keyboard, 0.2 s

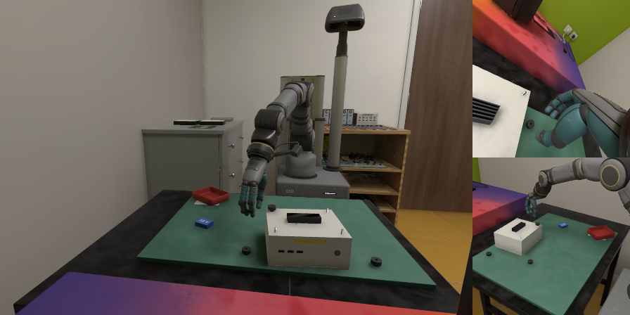R 41 234 543, 0 100 0, -52 0 -85, 32, tips 12 17 104, 20 62 105, 5 61 105. Base. Camera 1010, 0 21 98, 100 0 0

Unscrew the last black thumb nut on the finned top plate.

> d14 r9 w15 e8
